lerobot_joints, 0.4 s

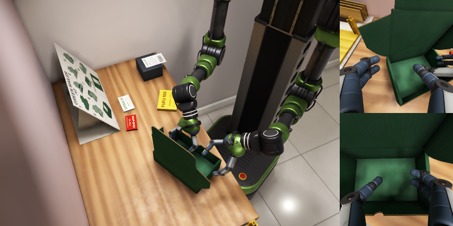R joints -16 -1 107 33 -73 91, 546 -47 91, 49 0 -87, 6 -100 3, 60, tips 0 -39 145, 12 38 146, -12 38 147. L joints 5 -5 112 62 -85 50, 553 109 156, 71 -35 -60, -39 -92 7, 72, tips 0 45 145, 12 -44 147, -12 -44 147. Torso joints 658. Base. Camera 1060 364 1158, -46 -41 -79, -66 75 -1
{"right_j1.pos": -16.0, "right_j2.pos": -0.6, "right_j3.pos": 107.3, "right_j4.pos": 33.1, "right_j5.pos": -73.3, "right_j6.pos": 91.5, "right_grip.pos": 48, "right_thumb_x.pos": 0.0, "right_thumb_y.pos": -39.2, "right_thumb_z.pos": 145.3, "right_index_x.pos": 11.5, "right_index_y.pos": 37.7, "right_index_z.pos": 146.4, "right_middle_x.pos": -11.5, "right_middle_y.pos": 37.9, "right_middle_z.pos": 146.6, "left_j1.pos": 5.4, "left_j2.pos": -5.3, "left_j3.pos": 112.3, "left_j4.pos": 62.5, "left_j5.pos": -85.2, "left_j6.pos": 50.2, "left_grip.pos": 57, "left_thumb_x.pos": 0.0, "left_thumb_y.pos": 45.4, "left_thumb_z.pos": 145.4, "left_index_x.pos": 11.5, "left_index_y.pos": -43.6, "left_index_z.pos": 146.5, "left_middle_x.pos": -11.5, "left_middle_y.pos": -43.8, "left_middle_z.pos": 146.9, "t1.pos": 658.3, "forward.pos": 0.0, "left.pos": 0.0, "turn_left.pos": 0.0}

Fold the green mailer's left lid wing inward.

{"right_j1.pos": -16.4, "right_j2.pos": 4.2, "right_j3.pos": 92.2, "right_j4.pos": 31.4, "right_j5.pos": -66.4, "right_j6.pos": 92.1, "right_grip.pos": 48, "right_thumb_x.pos": 0.0, "right_thumb_y.pos": -39.5, "right_thumb_z.pos": 145.3, "right_index_x.pos": 11.5, "right_index_y.pos": 38.1, "right_index_z.pos": 146.4, "right_middle_x.pos": -11.5, "right_middle_y.pos": 38.4, "right_middle_z.pos": 146.7, "left_j1.pos": 19.1, "left_j2.pos": -0.7, "left_j3.pos": 100.3, "left_j4.pos": 76.2, "left_j5.pos": -102.9, "left_j6.pos": 22.2, "left_grip.pos": 57, "left_thumb_x.pos": 0.0, "left_thumb_y.pos": 45.2, "left_thumb_z.pos": 145.4, "left_index_x.pos": 11.5, "left_index_y.pos": -43.9, "left_index_z.pos": 146.6, "left_middle_x.pos": -11.5, "left_middle_y.pos": -43.7, "left_middle_z.pos": 146.8, "t1.pos": 658.3, "forward.pos": -0.1, "left.pos": 0.0, "turn_left.pos": 0.0}
